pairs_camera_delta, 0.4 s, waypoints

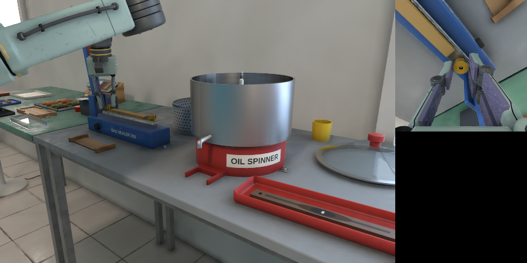R -299 -99 995, 0 92 39, -99 6 -14, 24. Base. Camera 1048, -2 -96 -29

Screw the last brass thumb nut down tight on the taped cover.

position x=+0 y=-1 z=+2 rotation rx=-0.8 ry=-51.3 rz=-15.2 grip=+13
